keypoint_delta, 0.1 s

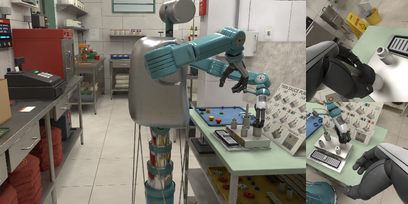R 303 195 1094, -35 83 43, 93 33 14, 40, tips 15 19 125, 21 74 125, 4 74 125. L 520 414 1295, 1 100 -3, 26 2 97, 42, tips 19 -16 124, 24 -74 125, 5 -71 125. Base. Camera 529, 0 23 97, 100 0 0

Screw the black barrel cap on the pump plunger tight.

R500500500504501501496498500t500500500i500499500m500500499 L500500500496499487503500515t494489499i500508498m501505498 B500500500
